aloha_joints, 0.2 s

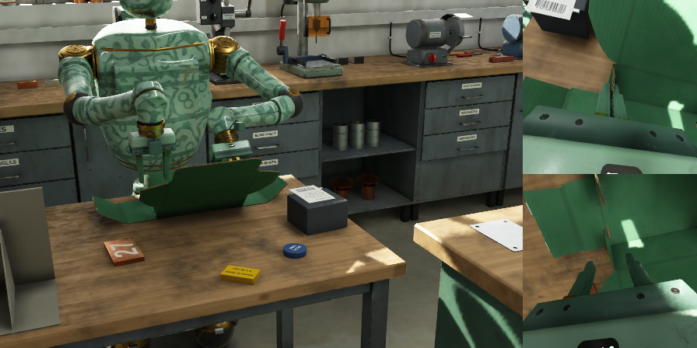R joints 83 8 -54 56 115 -142 -88, 611 -115 125, -11 0 -99, -2 100 0, 54. L joints 71 33 -79 108 49 -96 -75, 596 125 70, 72 2 -70, 2 -100 -1, 2. Torso joints 256. Base. Camera 2154 -379 644, -89 33 -32, 35 94 -2
[1.236, 0.571, -1.374, 1.880, 0.851, -1.671, -1.308, 0.02, 1.452, 0.148, -0.940, 0.969, 2.002, -2.474, -1.534, 0.49, 0.256, 0.000, 0.000, 0.000]

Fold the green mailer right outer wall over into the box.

[1.233, 0.571, -1.376, 1.881, 0.835, -1.667, -1.305, 0.00, 1.394, 0.148, -0.924, 0.975, 1.919, -2.413, -1.584, 0.46, 0.256, 0.000, 0.000, 0.000]
